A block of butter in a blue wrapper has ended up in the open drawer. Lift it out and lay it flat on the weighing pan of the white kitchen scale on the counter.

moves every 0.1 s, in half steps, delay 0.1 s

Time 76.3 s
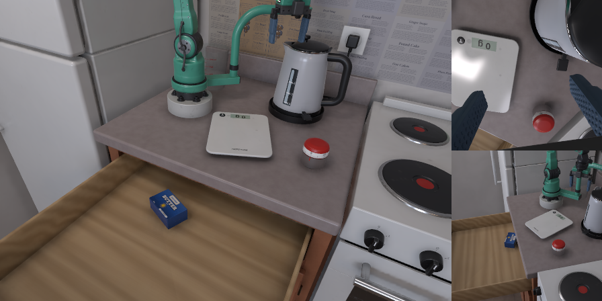C535 R543549444500600500595500532076

hold
R494502494500504500500
R486504483500510500500
R473508468499518501500
R461512454499526501500
R449518440496538501500
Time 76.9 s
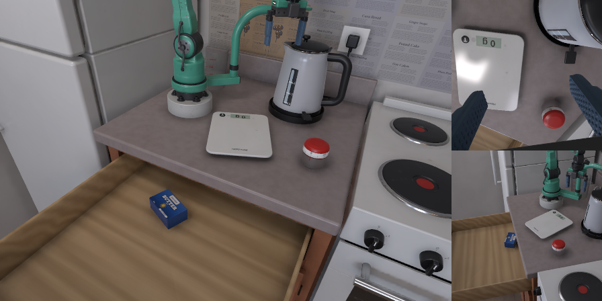C535 R539550440499600499597501523076

R443524429496548501500
R436528422497556503500
R436530422497560503500
R438532423496562504500
R441532426497564506500
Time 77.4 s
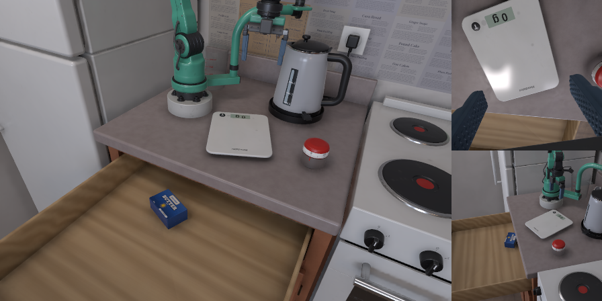C535 R524557421497600498597502476076

R442534430497562506500
R445534433497562506500
R446536435497564506500
R449536437500564506500
R449540437500564506500
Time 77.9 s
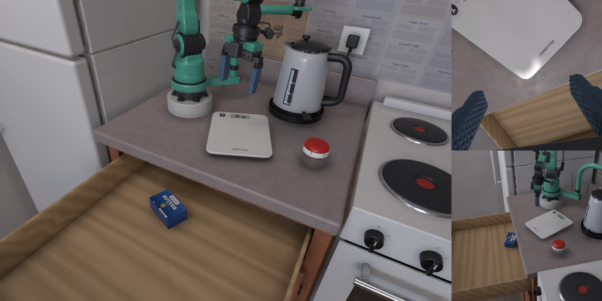C535 R509566403491600500569506428076

R451540439500562506500
R449542440500562506500
R451544442501562504500
R454548444501560504500
R455552443501562504500
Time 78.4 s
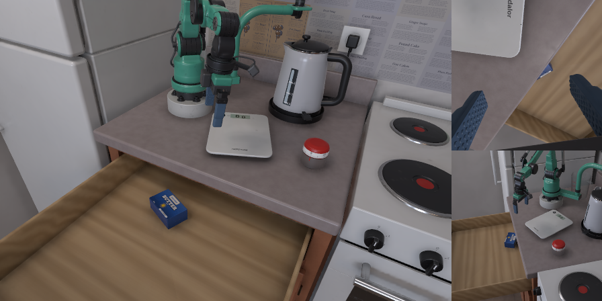C535 R496577388489599507519509402076

R455554443501562504500
R452560443503564503500
R454566447503562503500
R455572449503562503500
R459582453504560501500
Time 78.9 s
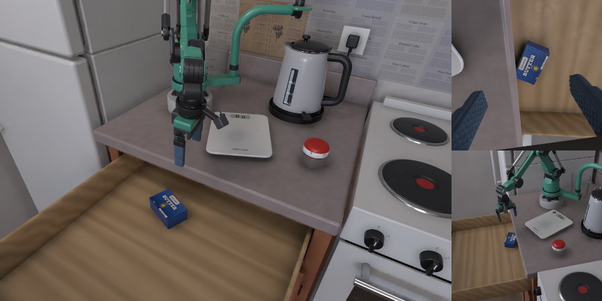C535 R485593373492599515464511407076

R462592458504560501500
R471598469504554501500
R480594483503544500500
R490596499500528500500
R500602514500514500500
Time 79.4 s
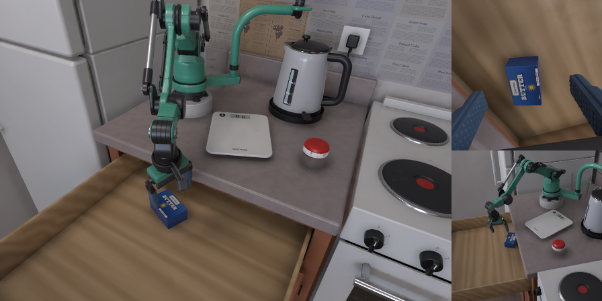C535 R477617365500598521426514435076

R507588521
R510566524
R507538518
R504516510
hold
